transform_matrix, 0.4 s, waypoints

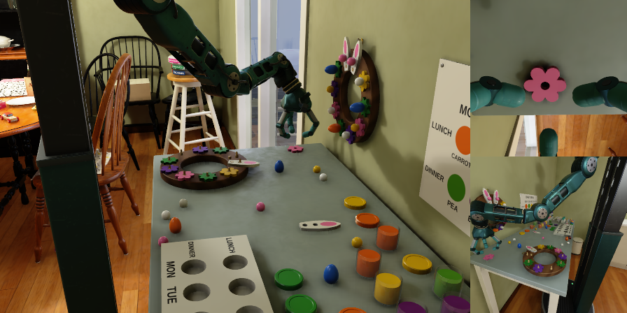R 568 219 51, -1 0 -100, -76 65 1, 49, tips 0 -33 137, 29 17 137, -28 16 137. Base. Camera -60 -1002 521, 30 88 -37, 94 -33 -2
matrix: -0.650 -0.760 -0.008 0.568 -0.760 0.650 -0.001 0.219 0.006 0.005 -1.000 0.051; gripper: 0.049; thumb: 0.000 -0.033 0.137; index: 0.029 0.017 0.137; middle: -0.028 0.016 0.137
base: 0.000 0.000 0.000

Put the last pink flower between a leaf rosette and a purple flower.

matrix: -0.661 -0.750 -0.002 0.571 -0.750 0.661 -0.001 0.218 0.002 0.001 -1.000 -0.003; index: 0.028 0.017 0.137; middle: -0.028 0.017 0.138
